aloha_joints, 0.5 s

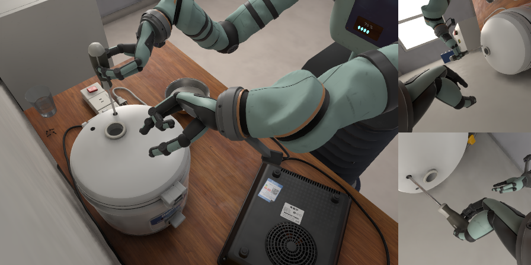R joints 48 26 4 100 45 -63 -69, 683 -270 391, 92 -39 -8, 39 92 -5, 24, tips 12 21 104, 19 57 105, 5 57 105. L joints 127 24 -138 47 37 37 18, 723 -46 427, 85 -25 -47, 28 96 0, 15, tips 13 -20 104, 13 -59 105, 5 -37 62. Torso joints 243. Camera 834 185 778, -39 -45 -80, -76 65 1
[2.213, 0.410, -2.400, 0.820, 0.646, 0.651, 0.313, 0.19, 0.013, -0.020, 0.104, 0.013, -0.059, 0.105, 0.005, -0.037, 0.062, 0.830, 0.461, 0.077, 1.741, 0.785, -1.103, -1.209, 0.29, 0.012, 0.021, 0.104, 0.019, 0.057, 0.105, 0.005, 0.057, 0.105, 0.243]

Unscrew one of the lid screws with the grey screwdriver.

[2.211, 0.406, -2.403, 0.812, 0.643, 0.655, 0.317, 0.19, 0.013, -0.020, 0.104, 0.012, -0.059, 0.105, 0.005, -0.037, 0.063, 0.828, 0.676, 0.056, 1.562, 1.517, -1.010, -1.691, 0.11, 0.017, 0.036, 0.100, 0.019, 0.049, 0.103, 0.004, 0.049, 0.102, 0.243]
